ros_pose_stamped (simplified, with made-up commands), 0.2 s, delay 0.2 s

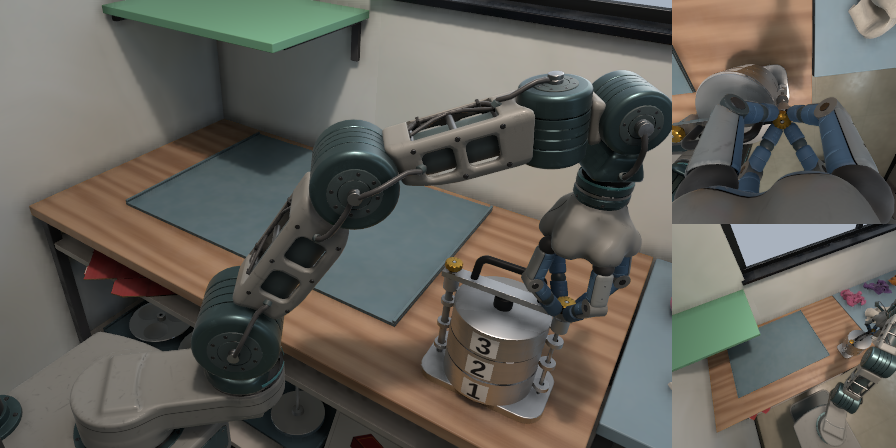R 407 -470 188, 1 -1 -100, -79 -62 0, 17, tips 0 -22 154, 19 0 156, 0 13 154, -16 0 155. Base. Camera -223 -524 667, 70 46 -55, 56 -83 2
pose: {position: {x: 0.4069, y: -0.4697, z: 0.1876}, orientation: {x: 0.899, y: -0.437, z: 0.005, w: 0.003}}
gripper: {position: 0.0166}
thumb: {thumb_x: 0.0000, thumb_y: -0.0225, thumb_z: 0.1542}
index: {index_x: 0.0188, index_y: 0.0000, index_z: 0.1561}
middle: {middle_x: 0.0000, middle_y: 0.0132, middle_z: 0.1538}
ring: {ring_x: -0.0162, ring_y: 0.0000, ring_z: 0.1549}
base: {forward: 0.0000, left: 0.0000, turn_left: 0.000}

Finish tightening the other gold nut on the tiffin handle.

pose: {position: {x: 0.4094, y: -0.4704, z: 0.1815}, orientation: {x: 0.899, y: -0.438, z: 0.000, w: 0.001}}
gripper: {position: 0.0015}
thumb: {thumb_x: 0.0000, thumb_y: -0.0045, thumb_z: 0.1457}
index: {index_x: -0.0097, index_y: 0.0000, index_z: 0.1371}
middle: {middle_x: 0.0000, middle_y: -0.0109, middle_z: 0.1368}
ring: {ring_x: 0.0103, ring_y: 0.0000, ring_z: 0.1374}
base: {forward: 0.0001, left: 0.0000, turn_left: 0.000}
